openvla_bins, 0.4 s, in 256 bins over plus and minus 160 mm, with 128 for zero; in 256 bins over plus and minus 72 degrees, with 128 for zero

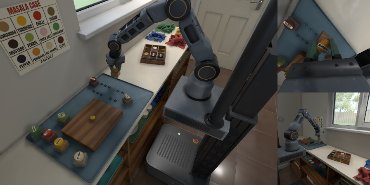R -142 -148 958, -13 57 81, 89 -30 35, 35. Base. Camera 703, 2 -72 -69

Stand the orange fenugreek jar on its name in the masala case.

189 82 177 128 154 152 72 128 128 128
